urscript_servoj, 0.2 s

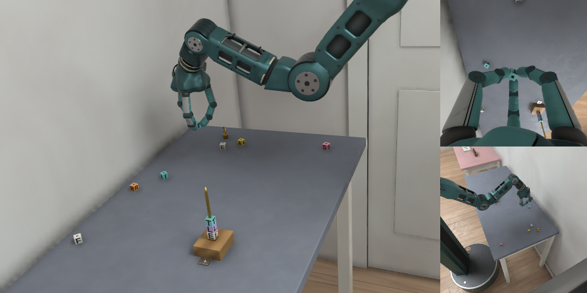R joints -21 33 86 -17 -82 -157, 582 157 147, 1 0 -100, -100 9 -1, 16, tips 0 -17 152, 14 8 152, -13 8 152. Torso joints 717. Camera -310 957 644, 64 -63 -43, -73 -67 -12
servoj([-0.3654, 0.5688, 1.5022, -0.2976, -1.4248, -2.7377])
rq_move(228)
set_thumb([0.000, -0.017, 0.152])
set_index([0.014, 0.008, 0.152])
set_middle([-0.013, 0.008, 0.152])
set_torso([0.717])

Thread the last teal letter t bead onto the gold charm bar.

servoj([-0.4835, 0.5080, 1.6671, -0.3180, -1.5425, -2.7283])
rq_move(254)
set_thumb([0.000, -0.012, 0.150])
set_index([0.007, 0.004, 0.149])
set_middle([-0.006, 0.004, 0.149])
